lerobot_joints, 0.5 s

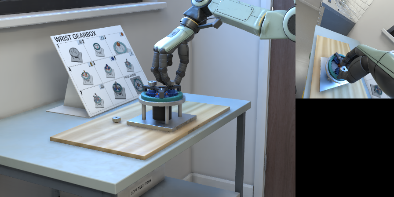R joints 5 -5 109 34 -88 -63, 463 91 143, 0 1 -100, 47 88 1, 17, tips 19 38 148, 31 73 150, 8 74 149, -13 48 74. Torso joints 820. Camera -421 1288 451, 62 -75 -24, -78 -63 -2
{"j1.pos": 5.0, "j2.pos": -4.7, "j3.pos": 108.7, "j4.pos": 34.2, "j5.pos": -88.1, "j6.pos": -62.9, "grip.pos": 14, "thumb_x.pos": 19.3, "thumb_y.pos": 38.0, "thumb_z.pos": 148.1, "index_x.pos": 30.7, "index_y.pos": 73.0, "index_z.pos": 150.0, "middle_x.pos": 7.7, "middle_y.pos": 74.3, "middle_z.pos": 149.5, "ring_x.pos": -13.2, "ring_y.pos": 48.5, "ring_z.pos": 74.0, "t1.pos": 819.6}

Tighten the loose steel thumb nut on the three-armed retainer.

{"j1.pos": -4.3, "j2.pos": -14.2, "j3.pos": 117.6, "j4.pos": 13.1, "j5.pos": -68.0, "j6.pos": -21.3, "grip.pos": 1, "thumb_x.pos": 20.6, "thumb_y.pos": 50.8, "thumb_z.pos": 144.5, "index_x.pos": 29.9, "index_y.pos": 64.7, "index_z.pos": 147.2, "middle_x.pos": 7.8, "middle_y.pos": 68.6, "middle_z.pos": 146.8, "ring_x.pos": -13.3, "ring_y.pos": 50.3, "ring_z.pos": 68.1, "t1.pos": 819.6}
